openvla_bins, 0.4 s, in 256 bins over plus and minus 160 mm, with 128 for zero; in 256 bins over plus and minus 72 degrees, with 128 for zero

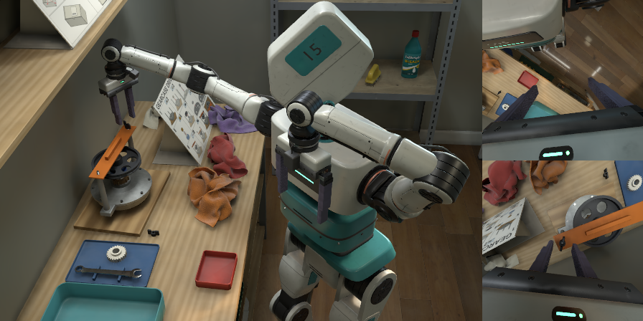R -405 -151 1963, 4 79 61, -67 47 -57, 47. L 143 97 1319, 4 79 61, 60 47 -65, 128. Base. Camera 1330, -4 -79 -61

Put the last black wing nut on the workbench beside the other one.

129 140 138 128 134 134 93 128 128 128 128 128 128 255 128 128 128
